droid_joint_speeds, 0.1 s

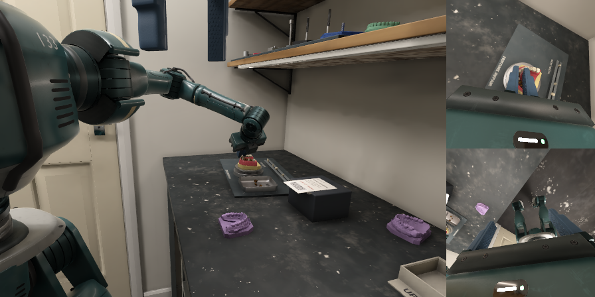R joints 128 7 -89 86 -52 97 -98, 350 46 374, 0 0 -100, 0 -100 0, 110. L joints 93 103 -112 104 48 -101 141, 200 668 88, -40 61 -69, 73 66 16, 10. Torso joints 384. Base. Camera 482 -192 340, -37 90 -25, 92 38 1

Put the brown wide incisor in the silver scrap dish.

[0.00, 0.00, 0.00, 0.00, 0.00, 0.00, 0.00, 0.00, -0.03, -0.03, -0.05, -0.02, 0.01, 0.06, 0.05, 0.91, 0.000, 0.000, 0.000, 0.00]
